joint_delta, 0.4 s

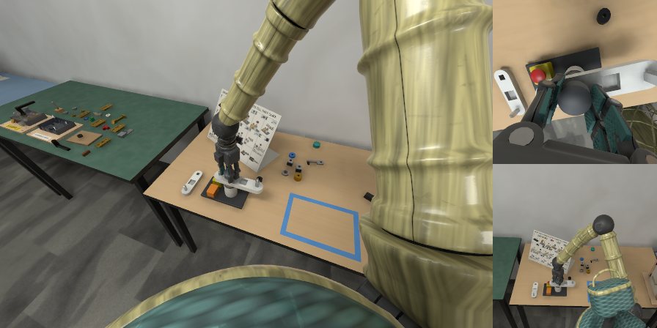R joints 141 7 21 120 -39 -29 113, 626 -94 145, 2 1 -100, -92 -40 -2, 43. Torso joints 647. Base. Head -16 45. Camera 128 -23 698, 68 -19 -71, -27 -96 0

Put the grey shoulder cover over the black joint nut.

R496499501496502494497491 B500500500 E501500
